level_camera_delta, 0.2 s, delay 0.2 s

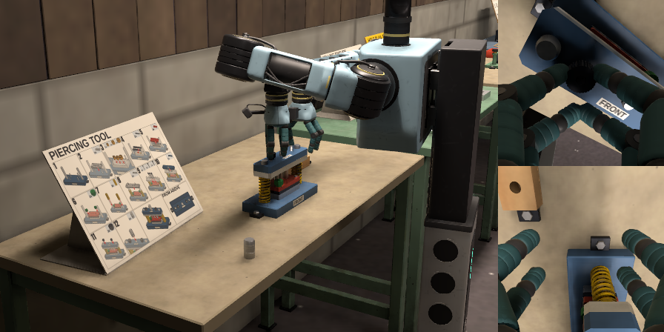R 151 545 1936, 0 100 0, 85 0 -53, 66, tips 19 -41 131, 19 41 131, -19 41 131, -19 -41 131. L 70 506 1725, 0 100 0, -5 0 100, 16, tips 19 16 130, 19 -17 131, -19 -5 126, -19 4 126. Base. Camera 665, 0 30 95, 100 1 0

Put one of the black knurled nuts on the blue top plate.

R500500500500500500501i500501500m500500500r500500500 L492501486500622499485t500476487i500538475m500524483r500476483 B500500500
